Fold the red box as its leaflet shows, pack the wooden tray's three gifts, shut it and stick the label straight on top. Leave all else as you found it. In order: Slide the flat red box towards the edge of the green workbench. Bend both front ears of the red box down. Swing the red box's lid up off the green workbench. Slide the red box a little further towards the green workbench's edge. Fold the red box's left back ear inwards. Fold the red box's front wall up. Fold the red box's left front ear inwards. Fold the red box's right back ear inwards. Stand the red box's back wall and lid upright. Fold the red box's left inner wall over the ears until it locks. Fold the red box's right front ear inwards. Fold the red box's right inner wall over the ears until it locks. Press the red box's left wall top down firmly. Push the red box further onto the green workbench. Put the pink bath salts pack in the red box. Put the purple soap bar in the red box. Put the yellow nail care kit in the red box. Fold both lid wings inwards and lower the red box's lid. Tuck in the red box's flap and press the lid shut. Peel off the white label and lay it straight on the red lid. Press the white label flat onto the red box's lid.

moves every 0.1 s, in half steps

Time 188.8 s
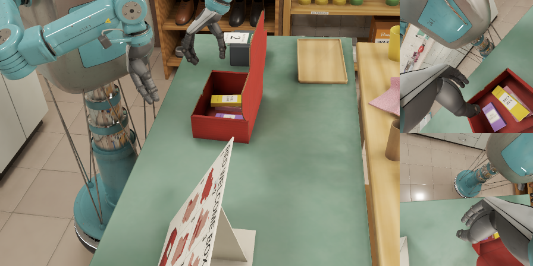C539 R462655482538580453460560570021t515529625i521565625m504565625e389620480 L493661537516597480596480480060t515490624i521416625m504416625e522616608

R509496498497488502500e506480501 L493484500506526501500
Re503490500 L496494501503510500500
R501500502500498500500
hold
hold
hold
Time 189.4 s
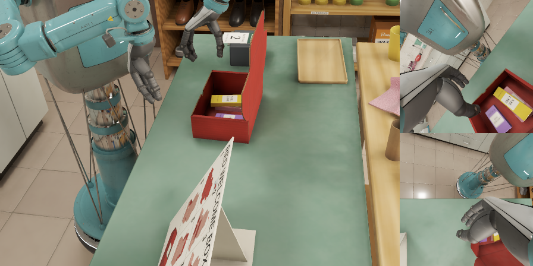C539 R462655482539580454457560568021t515529625i521565625m504565625e390617480 L492660537514597480594481472060t515490624i521416625m504416625e521615605

B501498503
B503493513
B505486526
L500500497 B508478539
B511472550
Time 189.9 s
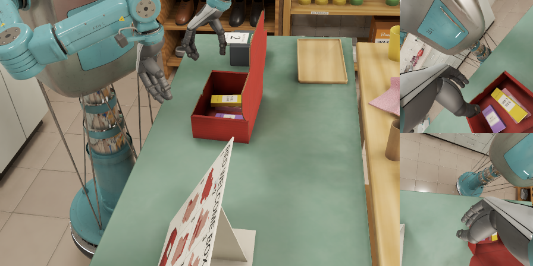C539 R470655482544580458451560563021t515529625i521565625m504565625e396617474 L494660540516597481596481482060t515490624i521416625m504416625e518615608

B513467560
B515464567
B517461571
B517461573
B516462572
